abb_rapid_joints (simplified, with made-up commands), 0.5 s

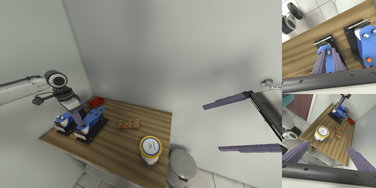R joints 42 53 -15 111 -71 91 -65, 424 -170 271, 8 78 -62, 91 20 36, 128. L joints 87 78 -86 102 89 -91 3, 419 435 121, 0 0 -100, 36 93 0, 20. Torso joints 252. Base. Camera 156 21 541, 81 20 -55, 24 -97 0
T_ROB_R: MoveAbsJ [42.4,52.6,-14.7,110.7,-70.7,90.6,-64.7], v10, fine, tool0;
T_ROB_R: g_MoveTo 128.0;
T_ROB_L: MoveAbsJ [87.0,77.5,-86.1,101.8,89.3,-90.9,3.1], v10, fine, tool0;
T_ROB_L: g_MoveTo 20.3;
Set_torso [251.9];
Set_base [0.0,0.0,0.0];

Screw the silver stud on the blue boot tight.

T_ROB_R: MoveAbsJ [42.5,52.6,-14.7,110.6,-70.8,90.6,-64.8], v10, fine, tool0;
T_ROB_L: MoveAbsJ [87.8,77.5,-87.1,101.7,89.6,-90.7,70.0], v10, fine, tool0;
Set_base [-0.1,0.0,0.0];
